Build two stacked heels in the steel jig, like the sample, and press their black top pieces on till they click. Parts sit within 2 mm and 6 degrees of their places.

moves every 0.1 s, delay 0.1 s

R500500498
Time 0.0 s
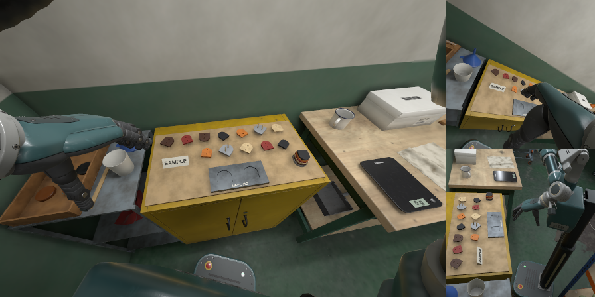C551 R449557281500600499520501598096t515488623i521606624m504606625r487607622l472604602e523487272 E512551

hold
Ri501500500r500489501l500498501
Ri502500500m501500500r500458494l502476507
Rm502500500r502436467l506446496
Rm502500500r503447447l507438468
Ri501500500r502475452l504460454
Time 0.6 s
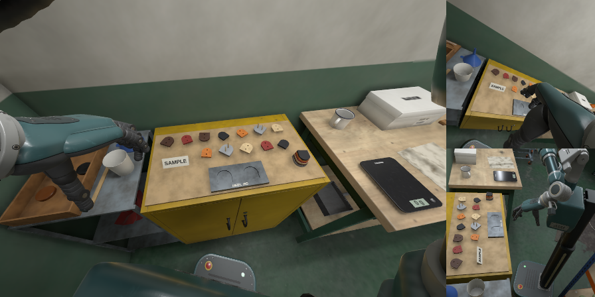C551 R449557281500600499520501598096t515488623i523605624m505606625r488565615l474580609e523487272 E512551

Rl502486464
Rr500500493
Rr500500498l501500497
Rl501500498
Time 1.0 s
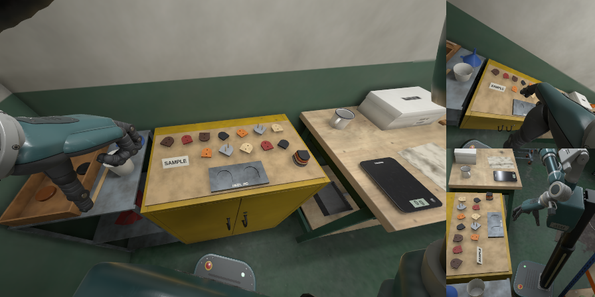C551 R449557281500600499520501598096t515488623i524605624m506606625r490540568l478538564e523487272 E512551

R500500499498501501500r500500499l501500498
R500500498495501504500
R500500497492502507500l500500498
R501499496489504509500e517505510
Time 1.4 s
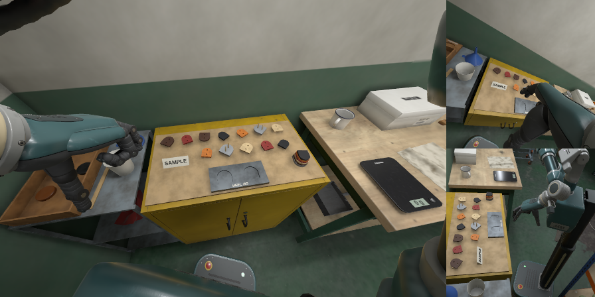C551 R449557281497600495521506598096t515488623i524605624m506606625r490540566l479538562e524488273 E512551

R501498495485505512500e521506512
R500496495482506514500l500501499e527510516
R500495495478508517500e531515519
R500492496475510519500e535520521
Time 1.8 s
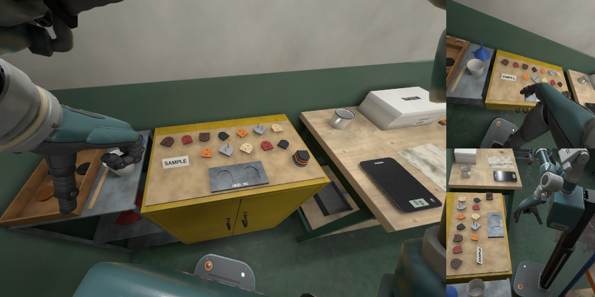C551 R448555278474592470526537589096t515488623i524605624m506606625r490540566l478539560e536492280 E512551

R500488498472512522500e540524522
R500483501469514524500e543529521
R502479505467516525500e546535520
R505475512464518526500e549541518
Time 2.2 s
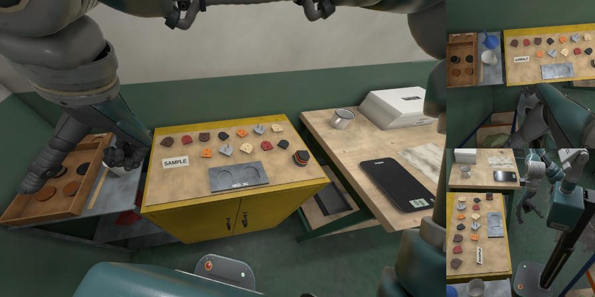C551 R447549277444564447523573564096t515488623i524605624m506606625r490540566l478539560e548500287 E512551

R509471521461521527500e551546514
R514470532459524528500e552552509
R520472544457526528500e552556504
R529476556455528528500e552560497
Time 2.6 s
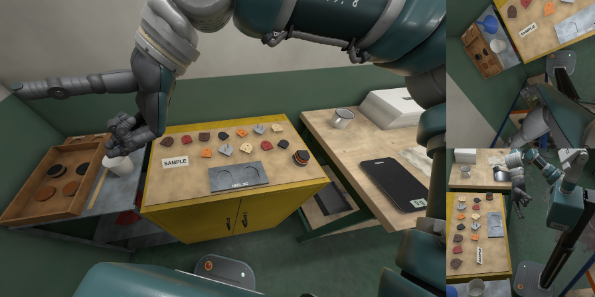C551 R450534288413504451500600509096t515488623i524605624m506606625r490540566l478539560e569518292 E512551

R539485567453531527500e550561489
R551498576451533526500e549562480
R562513582450534525500e546560472
R574532585449535524500e544557463
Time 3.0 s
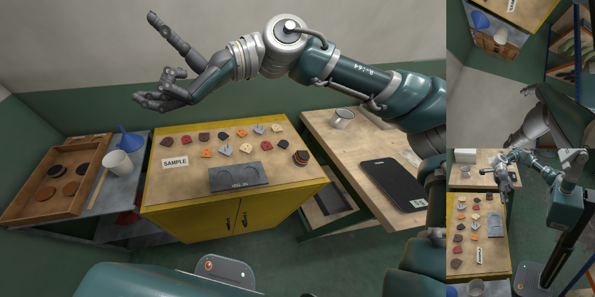C551 R468528320412454510455577455096t515488623i524605624m506606625r490540566l478539560e590542288 E512551

R585553581449536522500e540552456
R595574572447538521500e536548449
R594579564447539521500e527537454
R571556558453536519500e511514479
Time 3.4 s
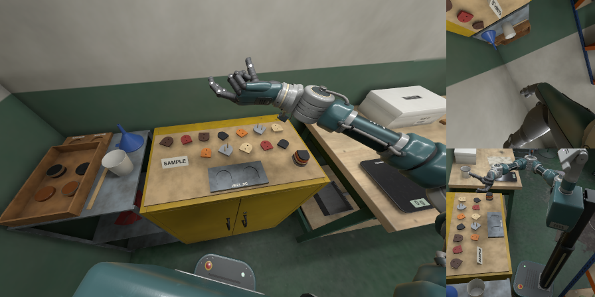C551 R511557359459474587409510460096t515488623i524605624m506606625r490540566l478539560e608567266 E512551

R539524555462530517500
R515504550467525514500
R507502541469522512500e486482525
R505503529470520510500e484482525
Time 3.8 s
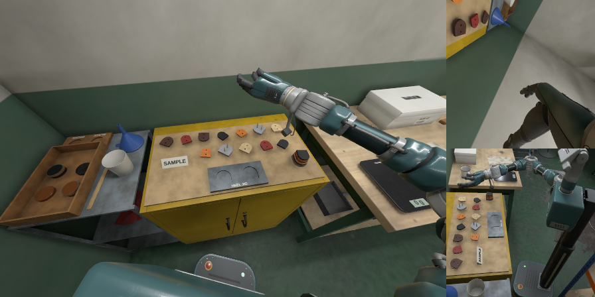C551 R526567380497519598402479501096t515488623i524605624m506606625r490540566l478539560e605563272 E512551

R502507519470518509500
R503511510470517509500
R511522501468518511500
R522536492465519514500e497499504
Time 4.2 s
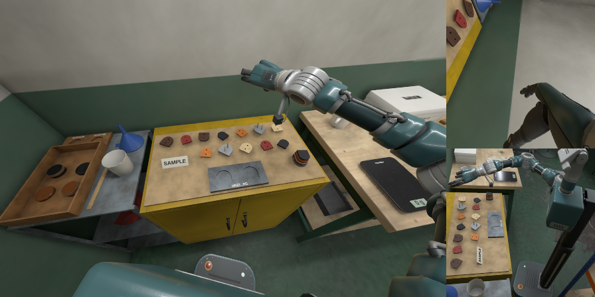C551 R529573385512556582409474531096t515488623i524605624m506606625r490540566l478539560e601557278 E512551

R530544484465520516500e503509496
R530544478467519516500
R526539475470518514500
R520534474473515512500
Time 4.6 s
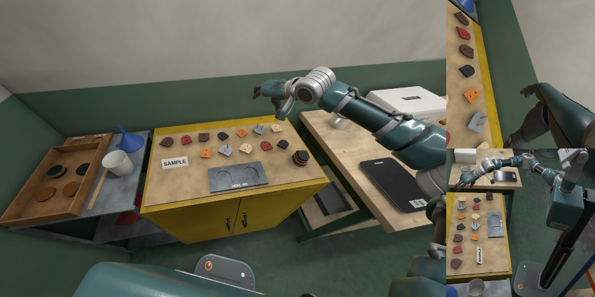C551 R541593376513590542428480566096t515488623i524605624m506606625r490540566l478539560e602559277 E512551

R514526476476513511500
R510520479480510509500
R508514482485508507500
R505509486489506505500
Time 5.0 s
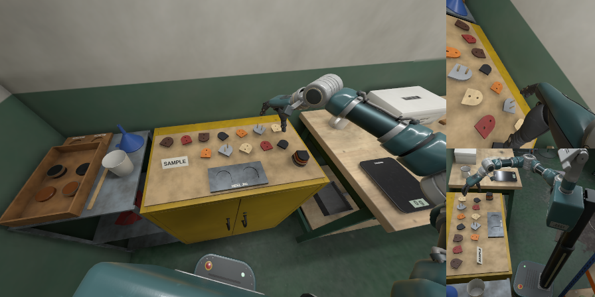C551 R547604365503600507444496583096t515488623i524605624m506606625r490540566l478539560e604562273 E512551

R502506490493504503500
R500503495496502501500
hold
hold
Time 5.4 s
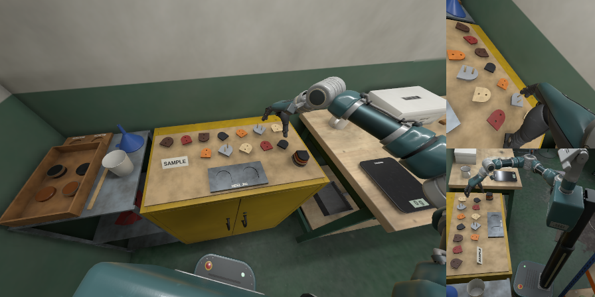C551 R548606362500600500448500585096t515488623i524605624m506606625r490540566l478539560e604562273 E512551

hold
hold
hold
R498498499
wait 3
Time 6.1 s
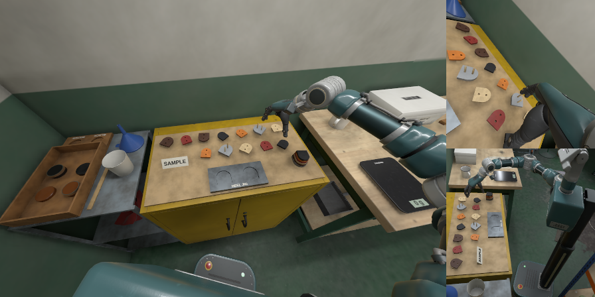C551 R548606362500600500447500585096t515488623i524605624m506606625r490540566l478539560e604562273 E512551

R496503506500497500500t500505501i500491501m500494500
R494507516500493500500t500511501i500486501m500489500
R490512529500488500500t500511501i500487501m500488500
R488515538500484500500t500506500i500496500m500490500
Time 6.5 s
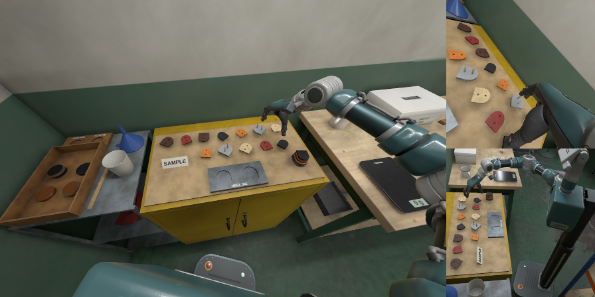C551 R547608367500600500442500581086t515495624i524594626m506599625r490540566l478539560e600564279 E512551

R487517541500483499500t500505500i500498500m500495500
R489517538501485499500t500505501i500498500m500499500
R491516529501488500500t500515501i500492500m500495500r500501498l501500498
R494514520501491500500t500504500i500499500m500498500r500500499l500500499
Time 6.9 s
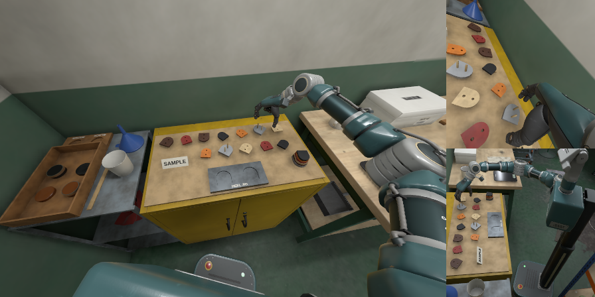C551 R542614381500600499427501568075t515501624i524591626m506592625r490540566l478539560e587568289 E512551

R496511512501494500500t500510500i500497500m500494500r500500498l500500498
R497508506t500494499i500504500m500502500r500500501l500500501
R498504501500499499500
R499501499
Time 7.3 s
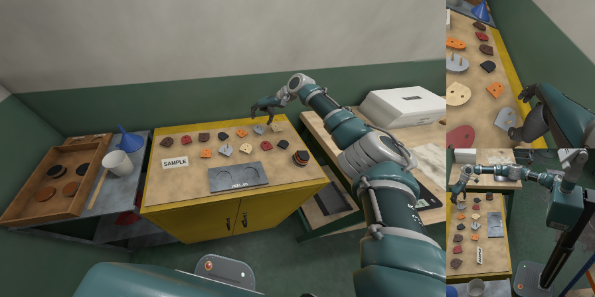C551 R541619388499600500420500561065t515508625i524589626m506589625r490540565l478539559e577570296 E512551

R499499499m500501500
hold
R499500499t500502500i500499500m500497500
R499506499t500505500m500498500
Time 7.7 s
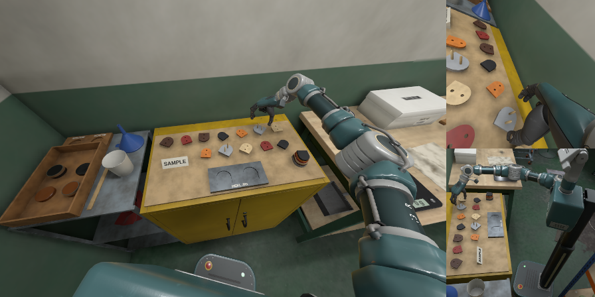C551 R541619388500600499420501560072t515503624i524590626m506591625r490540566l478539560e577570296 E512551

R499513499t500511500i500496500m500495500r500500498l500500498
R499520499t500501500i500497500m500498500r500499500l501500500
R499523499t500506500i500497500m500496500r500500499l500500499
R499522498500499500500t500496500i500499500m501500500r500500501l500500501
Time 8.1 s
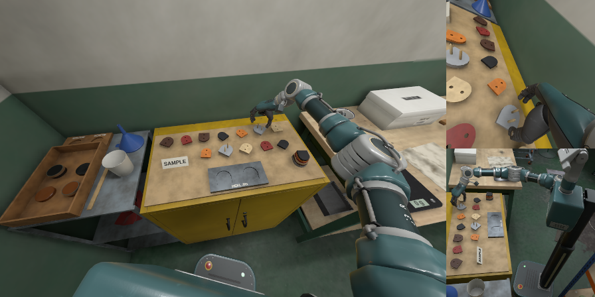C551 R541626388500600499420501560062t515510624i524587626m506587625r490540565l479539559e576572296 E512551

R498518499
R499513499m500501500
R499508499t500503500i500498500m500497500
R499504498t500510500i500493500m500491500
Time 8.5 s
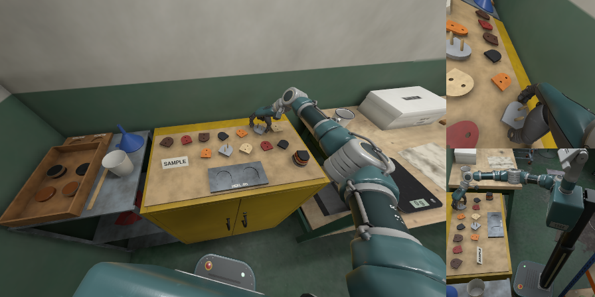C551 R541633389500600499420500560064t515508624i524586626m506586625r490540566l478539560e574577296 E512551

Rt500512500i500489500m500488500
Rt500510500i500489500m500489500
Rt500504499i500500499m500498499
Rt501517498i499497499m500495498r500500498l501500498
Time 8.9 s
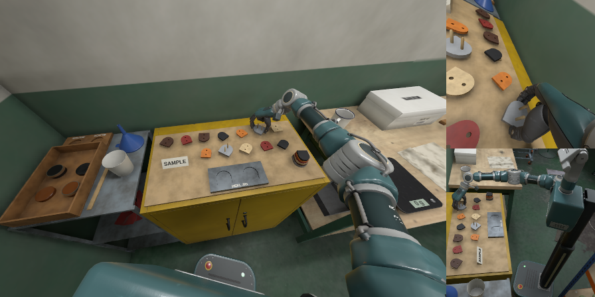C551 R541634388500600500420500560051t515512625i524579626m507579626r490540566l478539560e573577296 E512551

Rt502528494i499492498m499490496r500500497
Rt502529494i499488499m499487497l501501497
R498494499t502529493i499484498m499483496r500500497
R498488498r500500497l501500498
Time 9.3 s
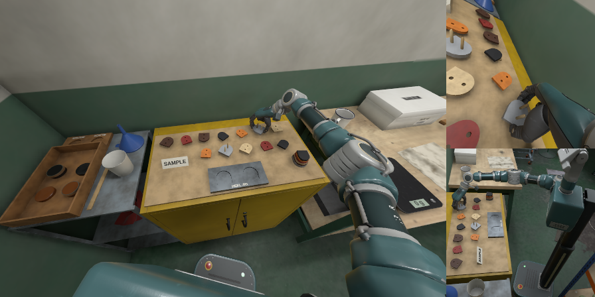C551 R541634388500600499420500560050t516516624i524581625m506580625r490540563l479540557e573577296 E512551

R499482498l500500498
R499479496501501500500m500484496r500500497l500500498
R497472491501503500500e517487495
R494468482500506500500t501529493r500501497l500501498
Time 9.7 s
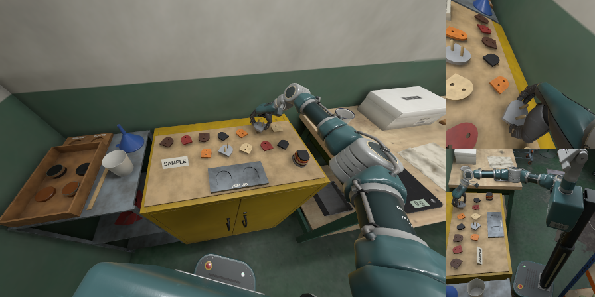C551 R541625387500600500421500561049t516515624i524580625m506580625r490540560l479540554e578573294 E512551

R491472469500510500500
R487482458500514500500
R484491448500517500500r500501498l500501498
R481496443499518501500e533491470
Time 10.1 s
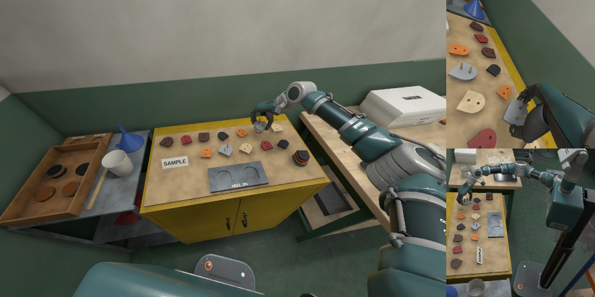C551 R536616372501600500434500575049t515515624i524580625m506580625r490541558l478541553e594569283 E512551

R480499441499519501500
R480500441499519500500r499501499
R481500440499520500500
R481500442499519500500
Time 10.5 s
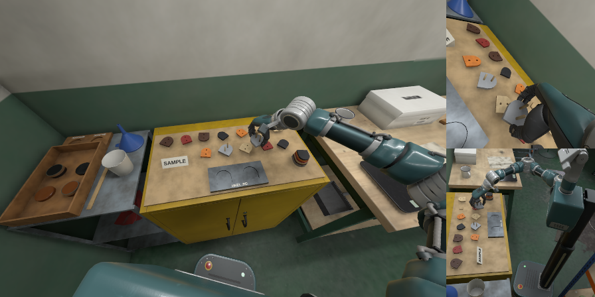C551 R529616347501600500456500590049t515515624i524580625m506580625r490542556l478542551e604567273 E512551

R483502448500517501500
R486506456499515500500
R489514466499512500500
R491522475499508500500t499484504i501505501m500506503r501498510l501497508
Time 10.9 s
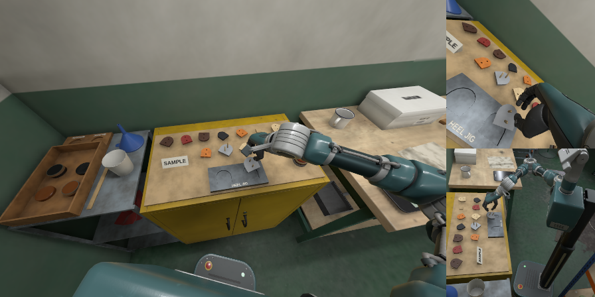C551 R524618329500600500477500597008t516542618i523566623m506564621r490542556l478542551e605570270 E512551

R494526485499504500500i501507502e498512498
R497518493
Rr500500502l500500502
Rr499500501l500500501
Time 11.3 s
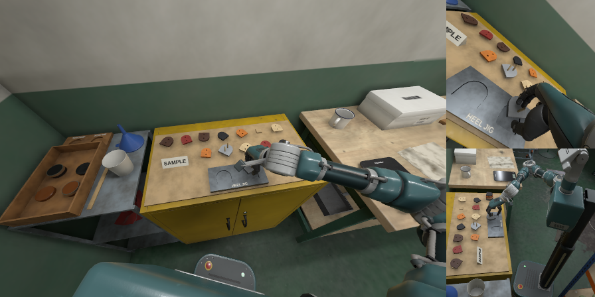C551 R523626325500600499481501598035t515522624i524572625m506573625r491540566l479539559e605574269 E512551

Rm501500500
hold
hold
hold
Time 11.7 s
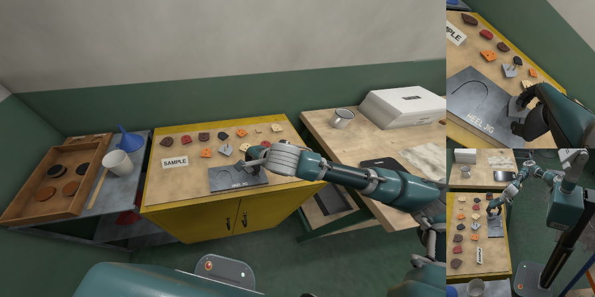C551 R523626325500600499480501598037t515521624i524573625m506573625r490540566l478539560e605574269 E512551

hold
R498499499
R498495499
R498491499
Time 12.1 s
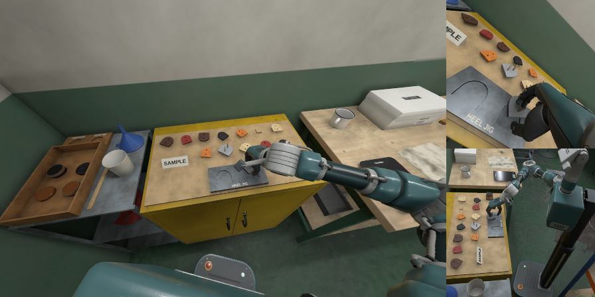C551 R523625325500600499481501598037t515521624i524572625m507573625r490540566l478539560e605574270 E512551

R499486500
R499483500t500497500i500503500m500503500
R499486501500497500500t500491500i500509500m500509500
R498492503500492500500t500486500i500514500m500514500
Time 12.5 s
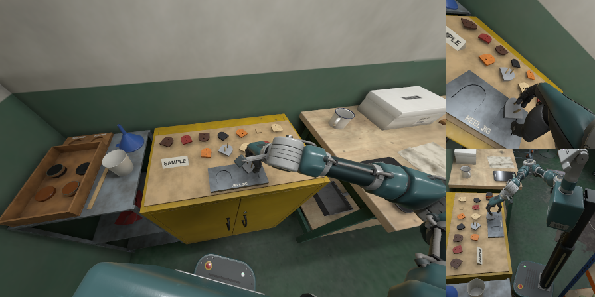C551 R523620326500600499479501598042t515518624i524576625m507576625r490540566l478539560e605571270 E512551

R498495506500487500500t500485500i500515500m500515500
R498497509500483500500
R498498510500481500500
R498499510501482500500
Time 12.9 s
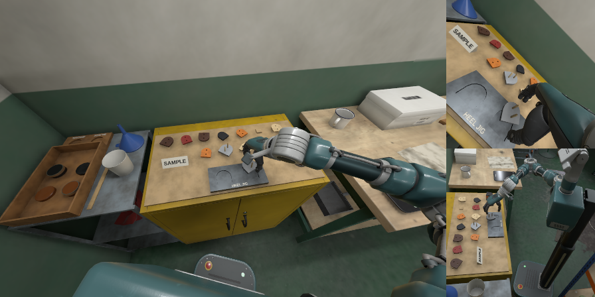C551 R523618329500600499461501592070t515504624i524590625m507590625r490540566l478539560e606569269 E512551

R499500507501486500500
R499500505500490500500e502495499
R498500502500494501500e500496500
R498499501500496500500
